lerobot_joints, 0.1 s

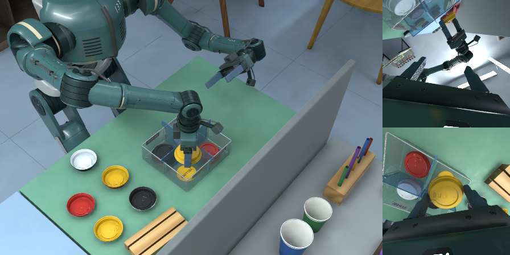R joints 108 13 -121 77 -66 69 14, 526 -67 895, 0 0 -100, 65 -76 0, 83. L joints 24 31 -5 93 -59 84 -111, 458 162 988, 1 -100 0, 71 0 71, 95. Torso joints 342. Base. Camera 1116 -802 2072, -41 52 -75, 76 65 3
{"right_j1.pos": 107.9, "right_j2.pos": 13.4, "right_j3.pos": -121.3, "right_j4.pos": 76.8, "right_j5.pos": -65.6, "right_j6.pos": 69.4, "right_j7.pos": 13.7, "right_grip.pos": 75, "left_j1.pos": 24.0, "left_j2.pos": 31.1, "left_j3.pos": -4.5, "left_j4.pos": 92.7, "left_j5.pos": -59.2, "left_j6.pos": 84.5, "left_j7.pos": -111.0, "left_grip.pos": 86, "t1.pos": 342.4, "forward.pos": 0.0, "left.pos": 0.0, "turn_left.pos": 0.0}

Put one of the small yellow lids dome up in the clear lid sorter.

{"right_j1.pos": 105.3, "right_j2.pos": 13.0, "right_j3.pos": -122.4, "right_j4.pos": 76.7, "right_j5.pos": -67.4, "right_j6.pos": 66.9, "right_j7.pos": 14.4, "right_grip.pos": 73, "left_j1.pos": 24.1, "left_j2.pos": 31.1, "left_j3.pos": -4.6, "left_j4.pos": 92.6, "left_j5.pos": -59.2, "left_j6.pos": 84.5, "left_j7.pos": -110.9, "left_grip.pos": 86, "t1.pos": 342.3, "forward.pos": -0.1, "left.pos": 0.0, "turn_left.pos": 0.0}
